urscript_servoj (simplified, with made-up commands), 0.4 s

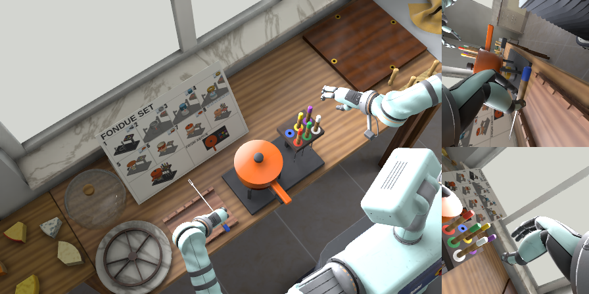R joints 149 79 -106 137 -136 66 -120, 467 -107 320, 45 2 -89, 82 40 42, 38, tips 12 14 104, 18 64 105, 3 65 106. L joints 18 51 14 111 126 -102 -47, 460 311 66, 43 -15 -89, 7 99 -13, 3, tips 13 -27 104, 13 -49 106, 5 -37 55. Torso joints 185. Base. Camera 8 530 1558, 38 -22 -90, -57 -82 -5
right: servoj([2.5932, 1.3766, -1.8463, 2.3907, -2.3740, 1.1599, -2.0911])
right: rq_move(136)
right: set_thumb([0.012, 0.014, 0.104])
right: set_index([0.018, 0.064, 0.105])
right: set_middle([0.003, 0.065, 0.106])
left: servoj([0.3191, 0.8884, 0.2400, 1.9301, 2.2001, -1.7748, -0.8256])
left: rq_move(245)
left: set_thumb([0.013, -0.027, 0.104])
left: set_index([0.013, -0.049, 0.106])
left: set_middle([0.005, -0.037, 0.055])
set_torso([0.185])
set_base([0.000, 0.000, 0.0000])

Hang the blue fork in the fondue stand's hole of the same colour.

right: rq_move(135)
right: set_index([0.018, 0.065, 0.105])
right: set_middle([0.003, 0.064, 0.106])
left: servoj([0.4764, 1.1236, 0.2115, 1.9427, 2.3586, -1.6912, -0.4638])
left: rq_move(255)
left: set_thumb([0.014, -0.034, 0.102])
left: set_index([0.015, -0.041, 0.104])
set_base([0.000, 0.000, 0.0001])
